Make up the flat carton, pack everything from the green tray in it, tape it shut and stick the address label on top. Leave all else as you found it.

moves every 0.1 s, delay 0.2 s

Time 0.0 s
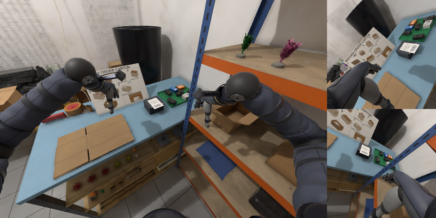C541 R546586340500600500486500599096t515488623i521606624m504606625r487607622l472604602e619577299 L445582355500600500514500401096t515512623i521394624m504394625r487393622l472396602e390568287 E492541

hold
R486503500499499500500e491496510
R465507500498498501500e479490523
R451510500497498501500e469490531
R448512499497498501500e467490530
R449513498497498502500e463496527
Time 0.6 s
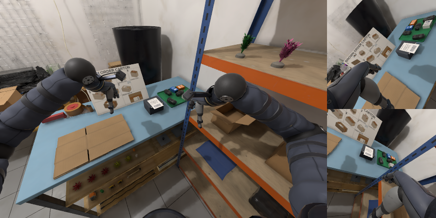C541 R536588340499600498484502599096t515488623i521606624m504606625r487607622l472604602e614575303 L445582355500600500514500401096t515512623i521394624m504394625r487393622l472396602e390568287 E492541

R451513497497497502500
R451514496496497502500
R451516495495497503500
R452520494495496503500
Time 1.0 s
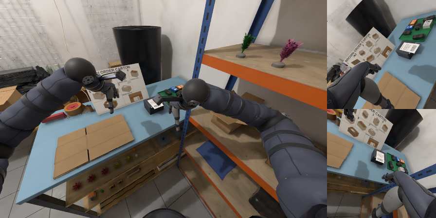C541 R516593339498600493481506598096t515488623i521606624m504606625r487607622l472604602e598573316 L445582355500600500514500401096t515512623i521394624m504394625r487393622l472396602e390568287 E492541

R455523491494495503500
R465528486492494504500
R479535481490493505500
R500536478490492505500e515523487
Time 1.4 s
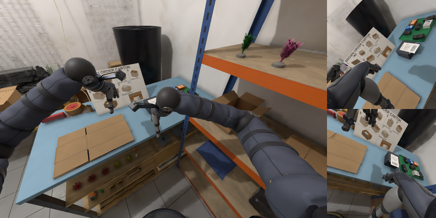C541 R495602336495599484475514596096t515488623i521606624m504606625r487607622l472604602e580579321 L445582355500600500514500401096t515512623i521394624m504394625r487393622l472396602e390568287 E492541

R521533478491493505500e535519481
R524522483494496503500
R513509492497498501500
hold
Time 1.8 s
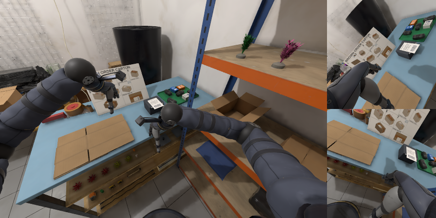C541 R494617326491595469463526589096t515488623i521606624m504606625r487607622l472604602e585589316 L445582355500600500514500401096t515512623i521394624m504394625r487393622l472396602e390568287 E492541

hold
hold
R501497500 L501496500
R501490499e500491500 L501489499e500490500
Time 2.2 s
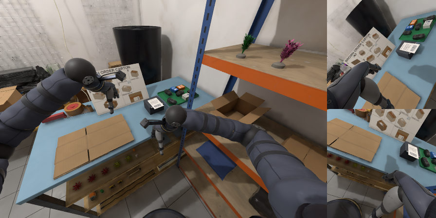C541 R497619324491594466461528588096t515488623i521606624m504606625r487607622l472604602e589590314 L445582355500600500514500401096t515512623i521394624m504394625r487393622l472396602e391568287 E492541

R500482499e500483500 L500482499e500482500
R499477500e500479500 L499477499e500479500
R500476500e500478500 L500476500e501478501
R500479500e501478500 L501479500e500478500
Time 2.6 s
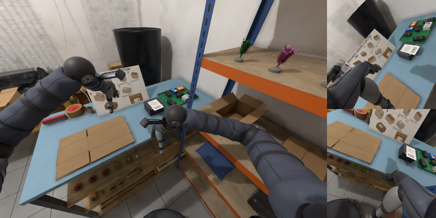C541 R497618324491594466461528588096t515488623i521606624m504606625r487607622l472604602e588591314 L445581355500600500514500401096t515512623i521394624m504394625r487393622l472396602e390569287 E492541

R500486500e501483499 L500486500e499483499
R500494500 Le498492498
hold
hold
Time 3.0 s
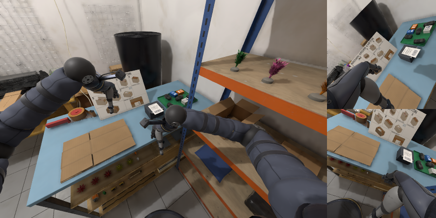C541 R496619324491594466461528588096t515488623i521606624m504606625r487607622l472604602e588591314 L445582355500600500514500401096t515512623i521394624m504394625r487393622l472396602e390569287 E492541

hold
hold
hold
B500500504
B500500511
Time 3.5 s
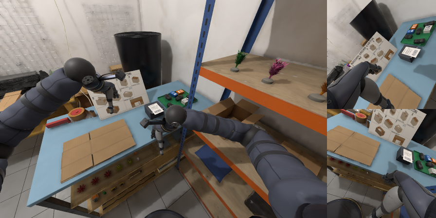C541 R497619324491594466461528588096t515488623i521606624m504606625r487607622l472604602e588590314 L445582355500600500514500401096t515512623i521394624m504394625r487393622l472396602e390568287 E492541

B500500520
B500500527
B500500533
R499500500 L499500499 B500500540
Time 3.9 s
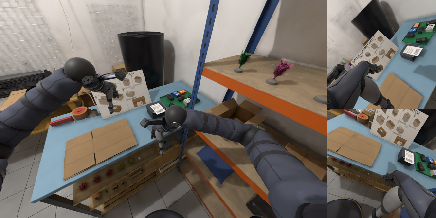C541 R496619324491594466461528588096t515488623i521606624m504606625r487607622l472604602e588590314 L445582355500600500514500401096t515512623i521394624m504394625r487393622l472396602e390568287 E492541

B500500546
B500500552
B500500557
R499499499 L499499499 B500500563
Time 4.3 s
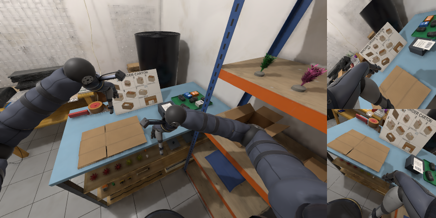C541 R496619324491594466461528588096t515488623i521606624m504606625r487607622l472604602e588590314 L445582355500600500514500401096t515512623i521394624m504394625r487393622l472396602e390568287 E492541

B500500567
B500500571
L499500500 B500500575
B500500578
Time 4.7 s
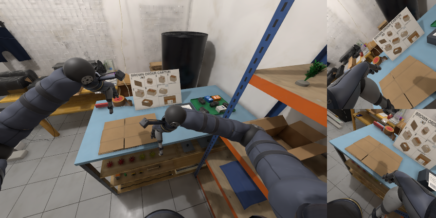C541 R496619324491594466461528588096t515488623i521606624m504606625r487607622l472604602e588590314 L445582355500600500514500401096t515512623i521394624m504394625r487393622l472396602e390568286 E492541

B500500580
B500500581
B500500582
B500500582
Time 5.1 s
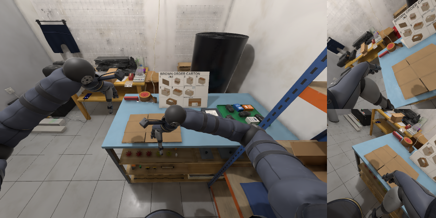C541 R496619324491594466461528588096t515488623i521606624m504606625r487607622l472604602e588590314 L445582355500600500514500401096t515512623i521394624m504394625r487393622l472396602e390568286 E492541

B500500582
B500500580
B500500579
B500500576
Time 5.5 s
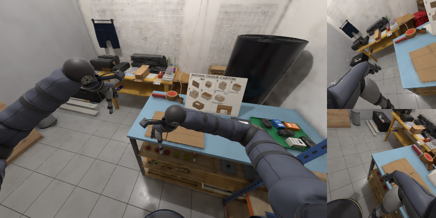C541 R496619324491594466461528588096t515488623i521606624m504606625r487607622l472604602e585590317 L445582355500600500514500401096t515512623i521394624m504394625r487393622l472396602e388568283 E492541

B500500573
B500500569
B500500565
B500500560
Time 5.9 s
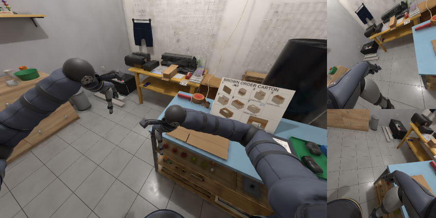C541 R496619324491594466461528588096t515488623i521606624m504606625r487607622l472604602e588590314 L445582355500600500514500401096t515512623i521394624m504394625r487393622l472396602e390568286 E492541

B500500554
B500500548
L502500500 B500500543
R501500500 B500500536
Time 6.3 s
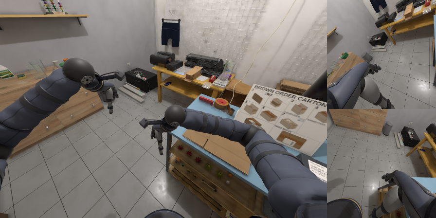C541 R496619324491594466461528588096t515488623i521606624m504606625r487607622l472604602e586590316 L445582355500600500514500401096t515512623i521394624m504394625r487393622l472396602e389568284 E492541

B500500529
B500500522
R501500500 L501499500 B500500515
L502499500 B500500507
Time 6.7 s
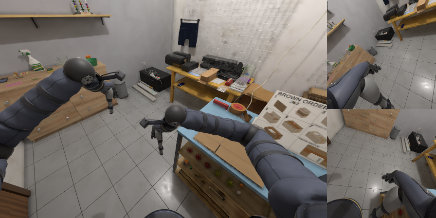C541 R496619324491594466461528588096t515488623i521606624m504606625r487607622l472604602e588590314 L445582355500600500514500401096t515512623i521394624m504394625r487393622l472396602e390568287 E492541

R501500500 B504500502
B514500500
B527500499
B540500500
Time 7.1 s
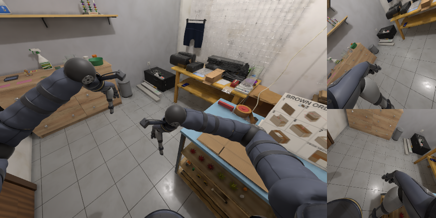C541 R496619324491594467461528588096t515488623i521606624m504606625r487607622l472604602e588590315 L445581355500600500514500401096t515512623i521394624m504394625r487393622l472396602e390568287 E492541

B550500500
B556500500
B559500500
B560500501
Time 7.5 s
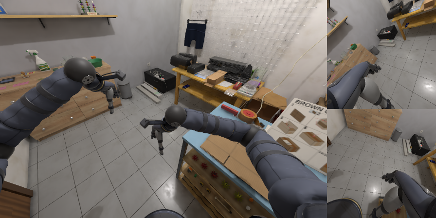C541 R496619324491594467461527588096t515488623i521606624m504606625r487607622l472604602e588590318 L445581355500600500514500401096t515512623i521394624m504394625r487393622l472396602e390568291 E492541

L500500500 B556500501
B549500501
B540500500
B528500500
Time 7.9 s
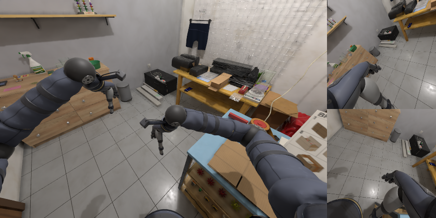C541 R496619324491594466461528588096t515488623i521606624m504606625r487607622l472604602e588590314 L445582355500600500514500401096t515512623i521394624m504394625r487393622l472396602e390568286 E492541

B514500500
B503500498
B499500491
B499500481
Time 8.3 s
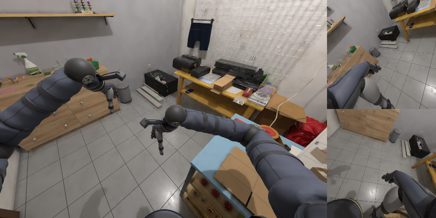C541 R497619324491594466461528588096t515488623i521606624m504606625r487607622l472604602e588590313 L445582355500600499514499401096t515512623i521394624m504394625r487393622l472396602e390568286 E492541

B500500471
R502501502 L502501503 B500500462
B500500454
B500500447
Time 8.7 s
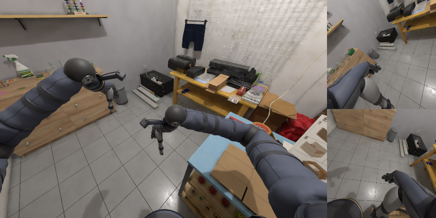C541 R497619324491594467461528588096t515488623i521606624m504606625r487607622l472604602e588590315 L445582355500600500514500401096t515512623i521394624m504394625r487393622l472396602e390568287 E492541

B500500441
R501500500 L501500500 B500500435
B500500429
B500500425
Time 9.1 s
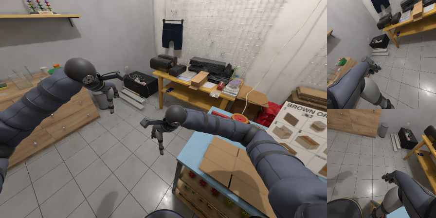C541 R497619324491594466461528588096t515488623i521606624m504606625r487607622l472604602e591590312 L446582355500600500514500401096t515512623i521394624m504394625r487393622l472396602e392568290 E492541

B500500423
B500500422
B500500421
B500500421
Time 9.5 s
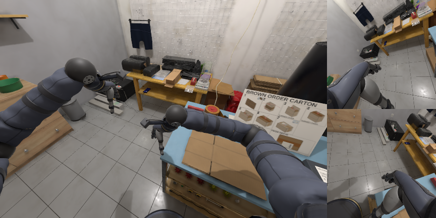C541 R497619324491594466461528588096t515488623i521606624m504606625r487607622l472604602e589590314 L446582355500600500514500401096t515512623i521394624m504394625r487393622l472396602e390568287 E492541

B500500422
B500500425
B500500429
B500500435
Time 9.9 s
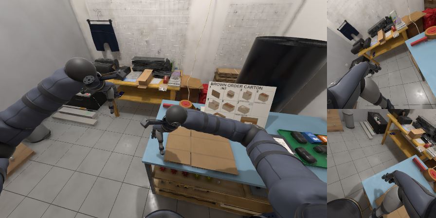C541 R497619324491594466461528588096t515488623i521606624m504606625r487607622l472604602e592590311 L446582355500600500514500401096t515512623i521394624m504394625r487393622l472396602e393568290 E492541

B500500441
B500500447
B500500454
B500500462
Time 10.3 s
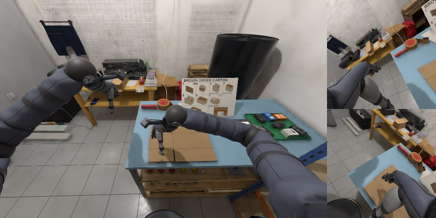C541 R497619324491594466461528588096t515488623i521606624m504606625r487607622l472604602e589590314 L446582355500600500514500401096t515512623i521394624m504394625r487393622l472396602e390568287 E492541

R499500500 L499500499 B500500471
L498500499 B500500481
B500500490
R498500499 L498500499
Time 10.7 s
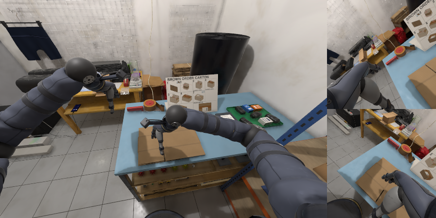C541 R497619324491594466461528588096t515488623i521606624m504606625r487607622l472604602e588590314 L446582355500600500514500401096t515512623i521394624m504394625r487393622l472396602e390568287 E492541

hold
hold
hold
hold
